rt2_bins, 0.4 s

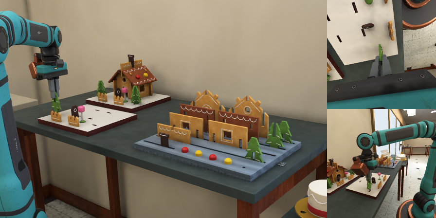R 352 372 102, 0 0 -100, -97 -25 0, 7. Camera -232 -1210 474, 55 79 -27, 81 -58 -4

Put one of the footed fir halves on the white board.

0 129 129 122 128 128 128 237
